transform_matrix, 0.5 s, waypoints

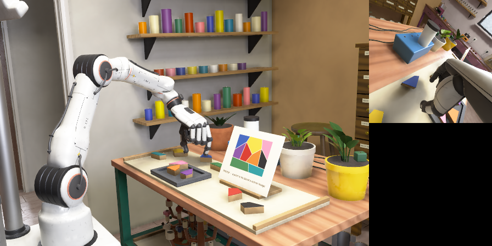R 645 155 74, -1 0 -100, 43 -90 0, 44, tips 21 21 176, 21 111 178, 9 62 104, -14 57 92, -31 56 81. Base. Camera -204 -1054 483, 54 82 -20, 83 -56 -4
matrix: 0.901 0.433 -0.012 0.645 0.433 -0.902 -0.003 0.155 -0.012 -0.002 -1.000 0.074; gripper: 0.044; thumb: 0.021 0.021 0.176; index: 0.021 0.111 0.178; middle: 0.009 0.062 0.104; ring: -0.014 0.057 0.092; little: -0.031 0.056 0.081
base: 0.000 0.000 0.000

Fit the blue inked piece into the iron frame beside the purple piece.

matrix: 0.672 0.740 0.006 0.702 0.740 -0.672 0.006 0.164 0.008 0.000 -1.000 0.074; gripper: 0.045; index: 0.021 0.112 0.178; middle: 0.009 0.062 0.105; ring: -0.014 0.057 0.093; little: -0.030 0.055 0.084
base: 0.000 0.000 0.001
